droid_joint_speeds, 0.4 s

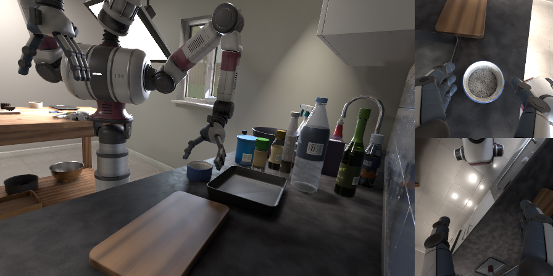R joints 152 -3 45 85 -20 -72 -41, 460 27 309, 0 0 -100, 0 100 0, 126, tips 0 -75 145, 23 74 147, 0 74 147, -23 74 147. L joints 157 39 -58 138 93 -48 -94, 319 427 66, 64 -29 -71, -41 -91 0, 104, tips 0 61 145, 23 -61 147, 0 -61 147, -23 -60 147. Torso joints 255. Camera 1044 422 304, -98 2 -22, 0 100 10

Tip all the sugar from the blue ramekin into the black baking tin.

[0.00, 0.00, 0.00, 0.00, 0.00, 0.00, 0.00, 0.00, 0.000, 0.000, 0.000, 0.000, 0.000, 0.000, 0.000, 0.000, 0.000, 0.000, 0.000, 0.000, -0.26, 0.16, 0.19, -0.08, 0.20, -0.05, -0.21, 0.20, 0.000, -0.003, 0.000, 0.000, 0.007, -0.001, 0.000, 0.004, -0.001, 0.000, 0.007, -0.002, -0.002]
